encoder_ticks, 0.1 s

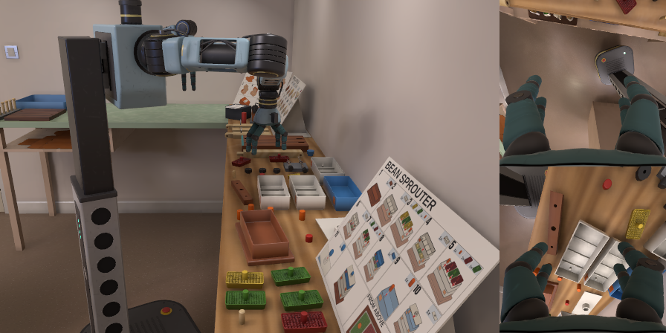R joints 95 53 -111 115 85 -73 62, 418 -190 158, 0 1 -100, 100 1 0, 98, tips 19 -57 131, 19 57 131, -19 57 131, -19 -57 131. L joints 34 80 -19 132 94 -107 118, 345 310 302, 0 0 -100, -34 -94 0, 112, tips 19 66 131, 19 -66 131, -19 -66 131, -19 66 131. Torso joints 826. Base. Camera -278 -1313 543, 46 82 -32, 87 -49 1
3126,2648,785,3361,3018,1220,2755,98,19,-57,131,19,57,131,-19,57,131,-19,-57,131,2437,2955,1831,3555,3117,830,3388,112,19,66,131,19,-66,131,-19,-66,131,-19,66,131,826,0,0,2048

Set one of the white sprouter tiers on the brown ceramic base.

3074,2728,750,3364,2948,1268,2894,98,19,-57,131,19,57,131,-19,57,131,-19,-57,131,2437,2956,1831,3555,3116,831,3387,112,19,66,131,19,-66,131,-19,-66,131,-19,66,131,826,0,0,2048
